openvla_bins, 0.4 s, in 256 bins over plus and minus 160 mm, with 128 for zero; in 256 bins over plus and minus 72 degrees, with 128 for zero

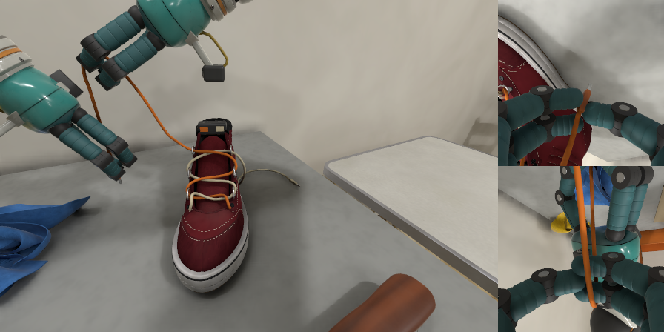R -178 -108 262, -85 49 20, 9 51 -86, 0, tips 0 -5 128, 12 1 130, -12 1 130. L -182 6 317, 46 66 60, -74 -9 67, 0, tips 0 10 130, 12 -7 131, -12 -5 131. Base. Head -12 30. Camera 1059, 0 -86 -50

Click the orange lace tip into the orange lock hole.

128 128 128 128 128 128 0 128 128 128 128 128 128 128 128 128 128 128 128 128 128 128 0 128 122 124 128 132 125 128 133 125 128 128 128 128 128
